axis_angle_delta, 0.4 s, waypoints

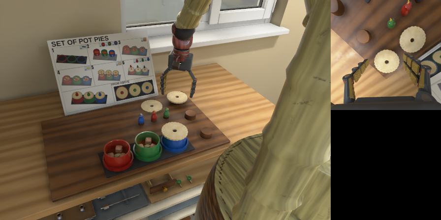R 718 -56 72, -1 0 -100, 55 83 -1, 108. Base. Camera -113 337 651, 74 -31 -59, -34 -94 6

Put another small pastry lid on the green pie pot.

position: 0.9 -0.5 -0.6; rotation: -0.13 -0.98 -0.13 1.1
base: 0.0 0.0 0.0
